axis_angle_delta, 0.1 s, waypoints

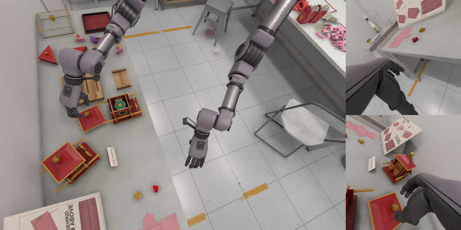R 529 -531 910, 0 0 -100, 99 -17 0, 43, tips 15 18 124, 23 76 125, 5 76 126, -11 40 66, -27 37 59. L 609 -15 814, 0 0 -100, -100 0 0, 96, tips 15 12 123, 26 -105 124, 5 -106 125, -16 -106 122, -40 -102 103. Base. Camera 790 -149 1570, -43 2 -90, -16 98 10

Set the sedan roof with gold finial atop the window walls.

right position: 0.0 0.0 -3.2; rotation: -0.27 -0.33 -0.91 0.1; gripper: 2.7; thumb: 0.0 1.0 0.0; index: -0.1 -0.8 0.0; middle: 0.0 -0.9 0.0; ring: 0.0 0.0 -0.1; little: 0.0 0.0 0.0
left position: 0.0 0.0 0.0; middle: 0.0 0.0 0.0
